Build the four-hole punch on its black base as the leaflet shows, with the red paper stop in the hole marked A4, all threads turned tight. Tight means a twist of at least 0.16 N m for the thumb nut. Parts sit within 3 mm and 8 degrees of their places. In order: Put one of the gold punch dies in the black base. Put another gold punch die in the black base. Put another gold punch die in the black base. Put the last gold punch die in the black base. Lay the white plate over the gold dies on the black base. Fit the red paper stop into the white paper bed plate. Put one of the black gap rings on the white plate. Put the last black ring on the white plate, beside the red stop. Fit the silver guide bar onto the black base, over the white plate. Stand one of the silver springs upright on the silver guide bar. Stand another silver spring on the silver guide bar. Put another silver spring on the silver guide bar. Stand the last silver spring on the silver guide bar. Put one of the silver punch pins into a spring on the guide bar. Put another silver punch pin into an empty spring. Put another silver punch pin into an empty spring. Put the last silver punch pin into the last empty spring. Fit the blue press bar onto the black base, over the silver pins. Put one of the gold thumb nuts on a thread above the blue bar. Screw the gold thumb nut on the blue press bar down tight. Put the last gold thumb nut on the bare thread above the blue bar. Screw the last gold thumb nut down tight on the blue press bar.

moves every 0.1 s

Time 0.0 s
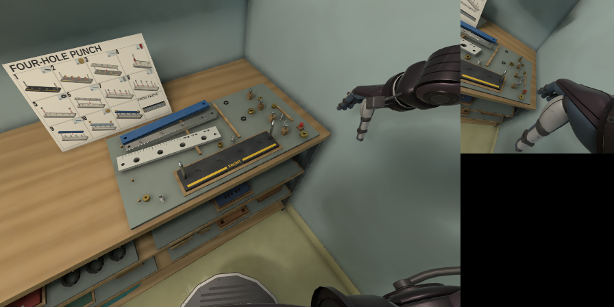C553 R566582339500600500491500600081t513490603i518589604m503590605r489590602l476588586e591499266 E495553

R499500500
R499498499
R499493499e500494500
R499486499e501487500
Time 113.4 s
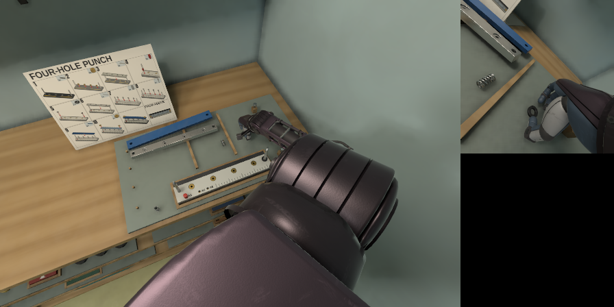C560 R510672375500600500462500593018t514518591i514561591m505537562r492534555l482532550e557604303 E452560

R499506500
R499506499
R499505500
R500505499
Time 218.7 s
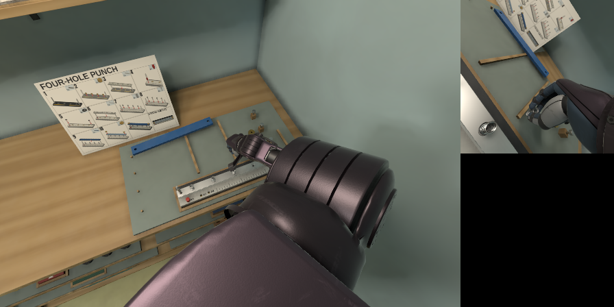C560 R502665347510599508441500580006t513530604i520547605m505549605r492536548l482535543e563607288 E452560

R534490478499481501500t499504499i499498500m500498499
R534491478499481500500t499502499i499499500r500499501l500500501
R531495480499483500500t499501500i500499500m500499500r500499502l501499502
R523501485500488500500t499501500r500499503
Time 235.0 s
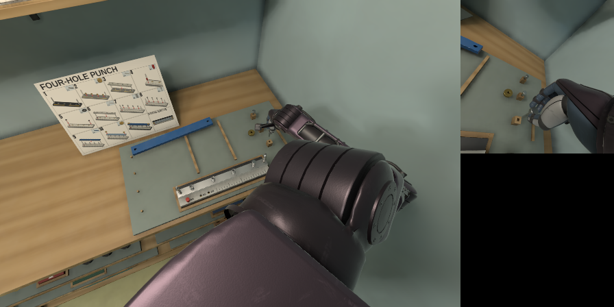C560 R531649363500600501499499600009t512528604i520549606m505550605r492536547l482535543e573598287 E452560

R458497459499486500500
R457501458499486500500
R458502459499486500500
R459501459500485500500
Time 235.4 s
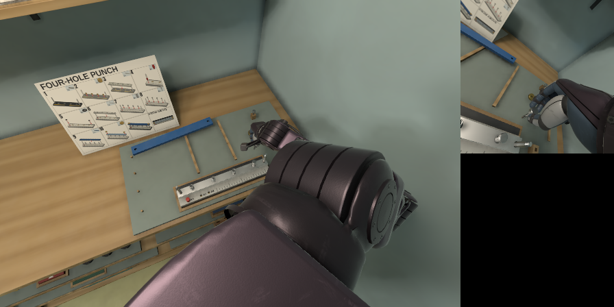C560 R516648347501600500481500598009t512528604i520549606m505550605r492536547l482535543e572601281 E452560

R460502460500486500500e494508493
R463504463500487501500
R470507471499490501500
R480510481499494501500
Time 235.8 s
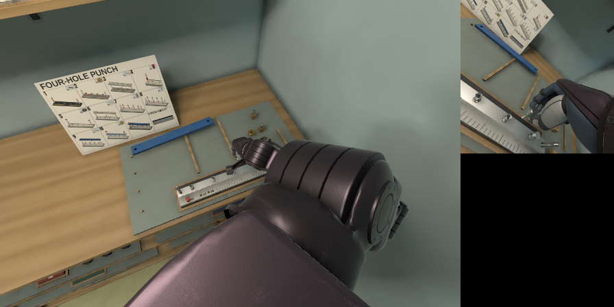C560 R503649334500600501465500594009t512528604i520549606m505550605r492536547l482535543e570604278 E452560

R489511491499497500500
R496510496
R499506499
hold
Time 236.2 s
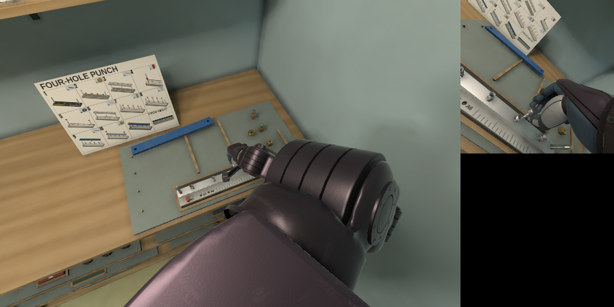C560 R500653331500600500462500592009t512528604i520549606m505550605r492536547l482535543e568606277 E452560

Ri499494498m501496499
hold
hold
R498500500
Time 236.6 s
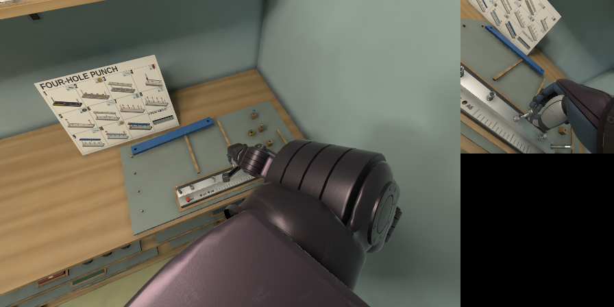C560 R500653331500600500462500592009t512528604i520549606m506550605r492536547l482535543e568606277 E452560

R496500500
R496501499
R497501499
R499502499
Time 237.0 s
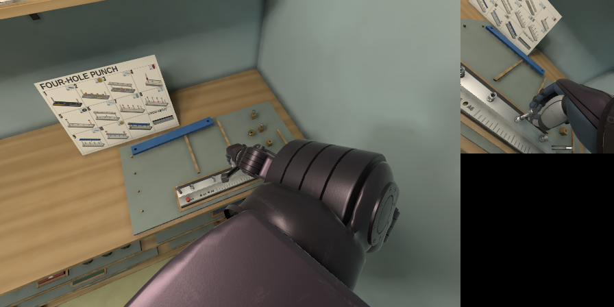C560 R499654331500600500462500592009t512528604i520549606m506550605r492536547l482535543e567606277 E452560

R499503500
R499505500
R499506500
R499506500
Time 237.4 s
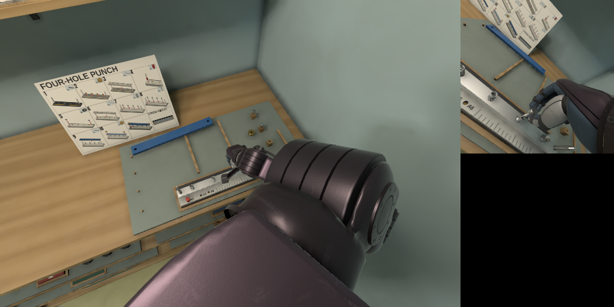C560 R499655331500600500462500592009t512528604i520549606m506550605r492536547l482535543e567607276 E452560

R499506500
R499506500
R499507500
R499507500
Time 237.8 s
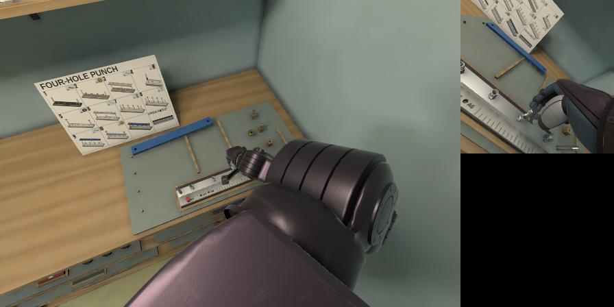C560 R499658331500600500462500592009t512528604i520549606m506550605r492536547l482535543e566607276 E452560

R499506499
R499505499
R499505499
R499505500
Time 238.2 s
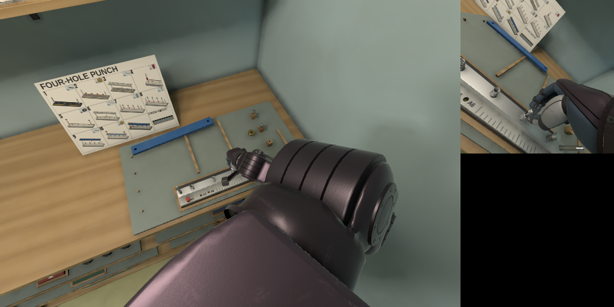C560 R499660331500600500462500592009t512528604i520549606m506550605r492536547l482535543e566608275 E452560

R499504500
R499505500
R499500500
R499499499t502508498m499495498
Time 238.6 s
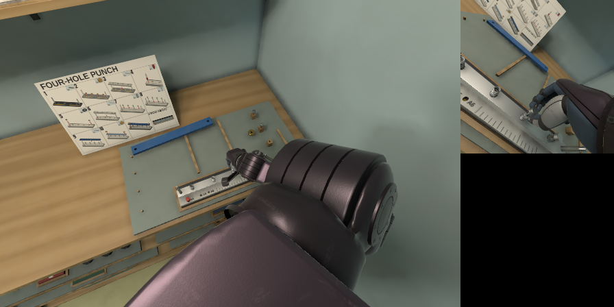C560 R499661331500600500462500592009t512528604i520549605m506550605r492536547l482535543e565608275 E452560

hold
hold
hold
hold
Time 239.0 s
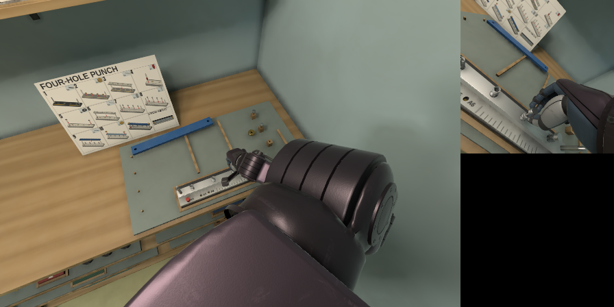C560 R499661331500600500462500592009t512528604i520549605m505550605r492536547l482535543e566608275 E452560

R499498500
R499495500
R499491500
R499488499
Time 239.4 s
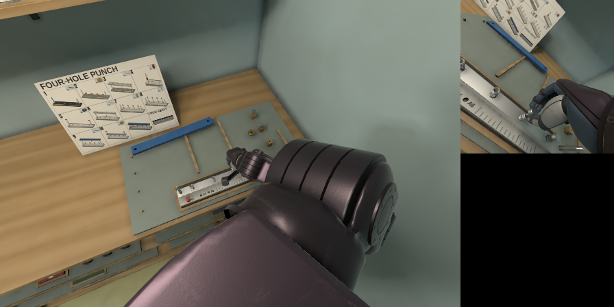C560 R499659331500600500462500592009t512528604i520549605m505550605r492536547l482535543e566608275 E452560

R499486499
R499486500
R499488500
R499490500
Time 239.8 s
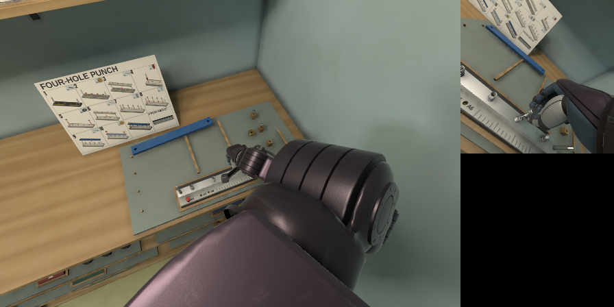C560 R499654331500600500462500592009t512528604i520549605m505550605r492536547l482535543e567607276 E452560

hold
R499497500
hold
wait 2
R499501500
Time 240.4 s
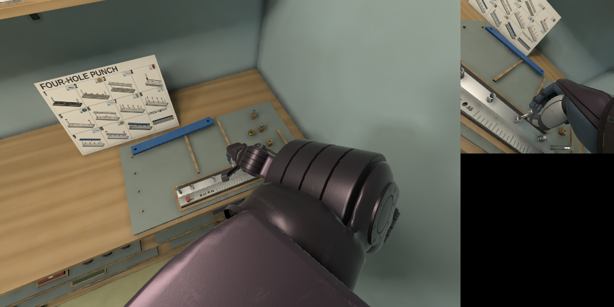C560 R499653331500600500462500592009t512528604i520549605m505550605r492536547l482535543e567606277 E452560

R499504500
R499506500
R499506500
R499505500
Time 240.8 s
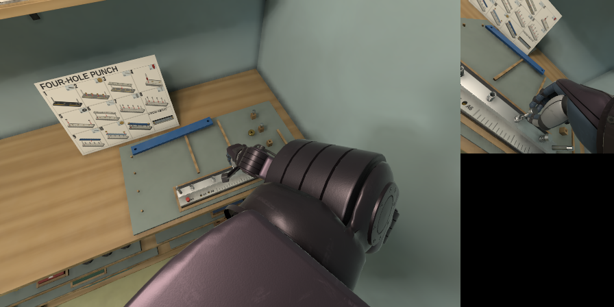C560 R499654331500600500462500592009t512528604i520549605m505550605r492536547l482535543e567607276 E452560

R499505500
R499506500
R499506500
R499506500
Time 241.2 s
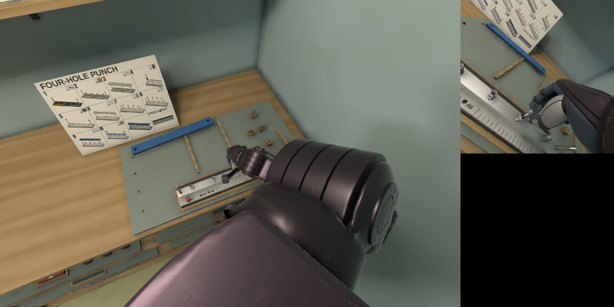C560 R499657331500600500462501592009t512528604i520549605m505550605r492536547l482535543e566607276 E452560

R499506500
R499506500
R499506500
R499506499
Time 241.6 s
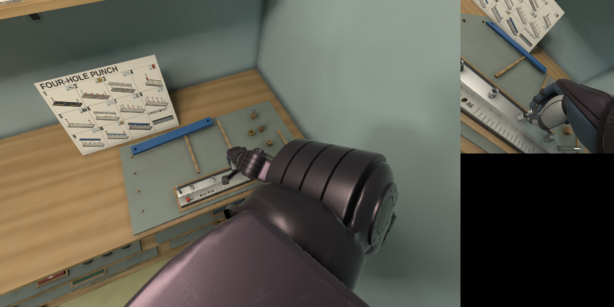C560 R499659331500600500462500592009t512528604i520549605m505550605r492536547l482535543e566608275 E452560

R499505499
R499504499
R499504500
R499505500
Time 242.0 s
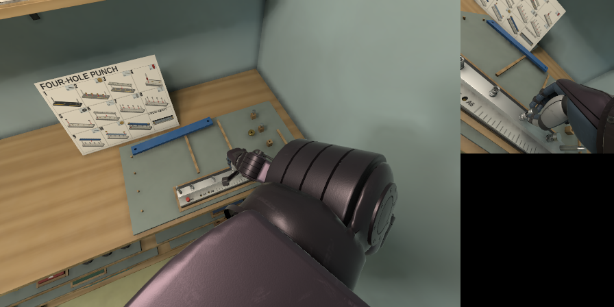C560 R499661331500600500462500592009t512528604i520549605m505550605r492536547l482535543e565608275 E452560

R499506500
R499506499
R499506499
R499505500
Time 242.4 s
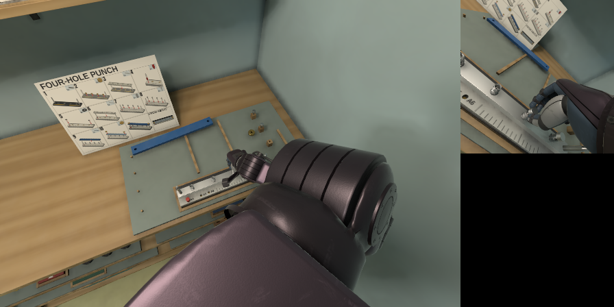C560 R499663331500600500462500592009t512528604i520549605m505550605r492536547l482535543e565609274 E452560

hold
hold
hold
R499499499t500504499i499498499m500498499
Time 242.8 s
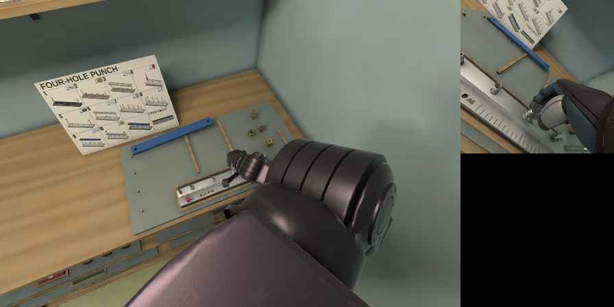C560 R499664331500600500462500592009t512528604i520549605m505550605r492536547l482535543e565609274 E452560

Rt500501500i500499500m500499500
R499498500t500498500i500502500m500502500
R500497501t500496500i500504500m500504500
R504493508501501500500t500490500i501512500m500511500r500500501l500500501
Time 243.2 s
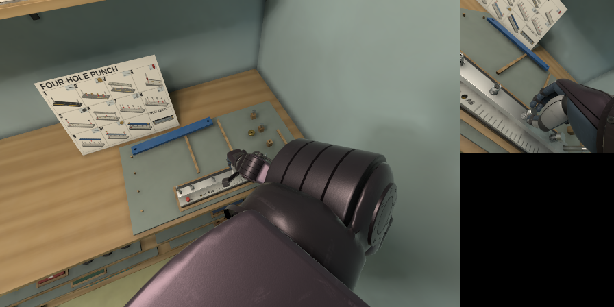C560 R499663331500600500462500592015t512524605i520552605m505552605r492536547l482535543e565609274 E452560

R509491517501502500500t500489500i500513500m500512500r500499504l500500503
R517493533500506500500t500492500r500499503l500499503
R524498545500509500500t500497500i499504500r500498505l501498504e505492527
R527501551500511500500r500500503l500499503
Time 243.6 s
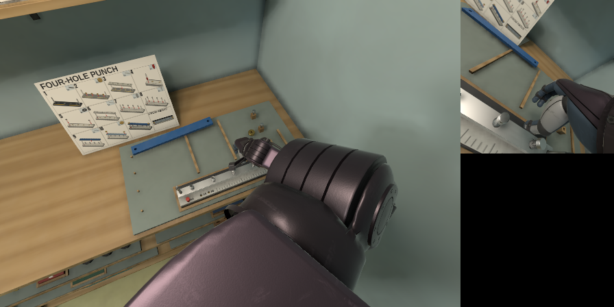C560 R507661345500600500470500595035t512515605i520563606m505563605r492534552l482533547e567606280 E452560

R528501553500511500500r500501503
R528501553500511500500r500500502l500500501
R527501552501511499500r500499502l501500501
R528501552501511499500r500499502
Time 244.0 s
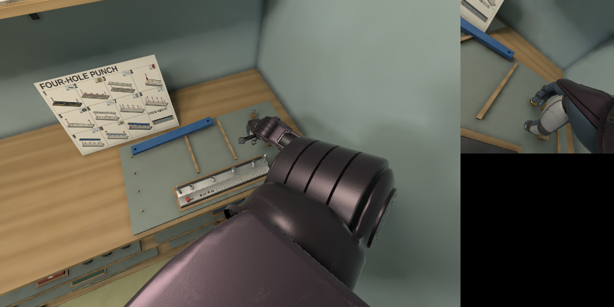C560 R516662363500600500482500598035t512516605i520563606m505563605r492534554l482533549e566604291 E452560

R527501551501511500500l500500501
R527502549500511500500
R524505544500510500500
R517508532501507499500
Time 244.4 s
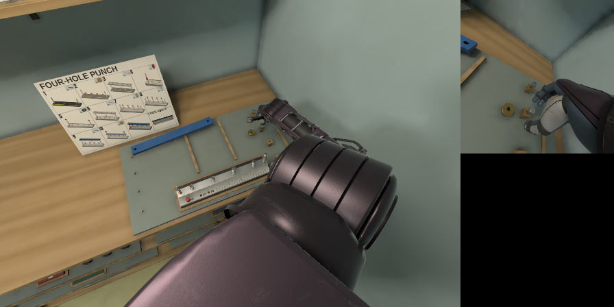C560 R528664384499600499498501600035t512516605i520563606m505563605r492534556l482533549e561602302 E452560

R509510518
R502508505501501499500
R500503500
hold
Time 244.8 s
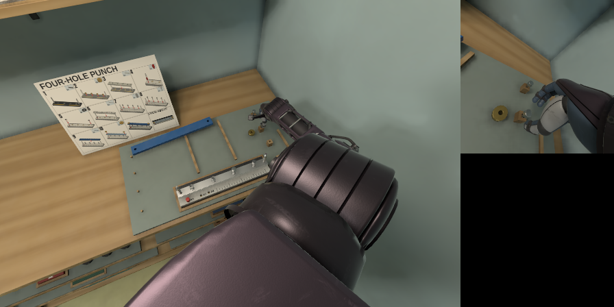C560 R529666387500600500500500600035t512516605i520563606m505563605r492534556l482533549e558602305 E452560

hold
hold
R499506501t500513500i500487500m500488500
R499513501
R499515501t500512500i500490500m500488500
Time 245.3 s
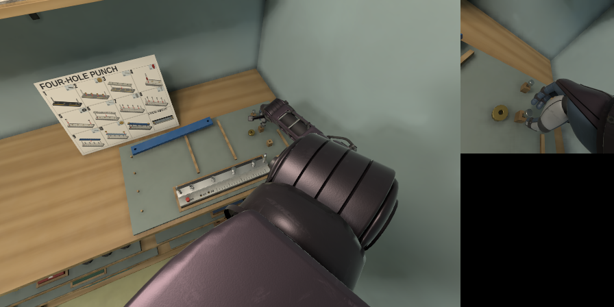C560 R529668388500600501500499600018t512524605i520554606m505555606r492534556l482533549e556603305 E452560

R499512500t501506499i500496499m500497499r500500499
R499508499t500502500i500498500m500497500r500499500
Rt501504498i500496499m500498499
R500502499t501509497i499494498m500495498r500500498l501500498
